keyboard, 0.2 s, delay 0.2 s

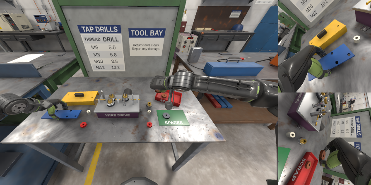R 116 350 440, 28 77 58, -89 -1 45, 20, tips 15 23 124, 14 71 125, 6 45 63, -10 42 56, -22 41 51. L -454 448 342, 1 100 1, 2 1 -100, 52, tips 15 -13 124, 24 -80 126, 6 -80 126, -10 -43 56, -22 -41 51. Base. Head 0 40. Camera 1319, 0 64 76, 100 0 0

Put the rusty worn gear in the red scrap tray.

R> d38 f20 w14 e3 x16 L> x15
